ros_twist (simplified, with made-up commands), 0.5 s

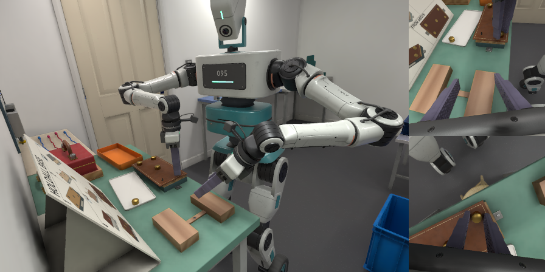R 368 -75 867, 0 0 -100, 71 70 0, 30. L 433 126 902, 12 -70 -71, -99 -17 0, 76. Base. Camera 874 517 1281, -71 -62 -34, -63 77 -7

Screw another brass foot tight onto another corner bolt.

right_twist: {linear: {x: 0.000, y: 0.000, z: 0.001}, angular: {x: 0.00, y: 0.00, z: 2.23}}
right_gripper: {position: 0.030}
left_twist: {linear: {x: 0.000, y: 0.000, z: 0.000}, angular: {x: 0.00, y: 0.00, z: 0.00}}
left_gripper: {position: 0.076}
cmd_vel: {linear: {x: 0.000, y: 0.000}, angular: {z: 0.000}}
